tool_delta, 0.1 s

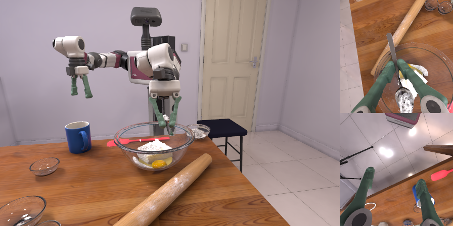R -394 160 860, 0 100 0, 82 0 -57, 100. L -8 179 516, 8 86 -51, -99 0 -15, 7. Camera 328, 0 28 96, 100 0 0

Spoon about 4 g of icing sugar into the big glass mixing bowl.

R500500500 L519517499500519500493
